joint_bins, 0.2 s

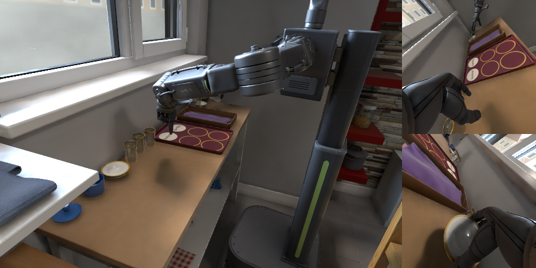R joints 91 62 -131 90 9 13 52, 550 -298 77, 36 5 -93, 49 84 23, 81, tips 12 -12 102, 17 92 103, 3 90 104, -11 88 102, -24 86 87. L joints 60 91 -78 107 115 -45 -51, 420 379 152, 0 -1 -100, -62 79 0, 21, tips 13 -16 105, 13 -63 106, 5 -37 63, -8 -34 55, -18 -33 50. Torso joints 745. Base. Camera -35 1045 514, 40 -81 -43, -88 -47 5

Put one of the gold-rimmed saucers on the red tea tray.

133 129 125 142 136 107 139 238 128 129 128 128 128 128 128 128 128 128 128 128 128 128 128 128 128 128 128 128 128 128 67 128 128 128 128 128 128 128 128 128 128 128 128 128 128 128 128 128 128 128
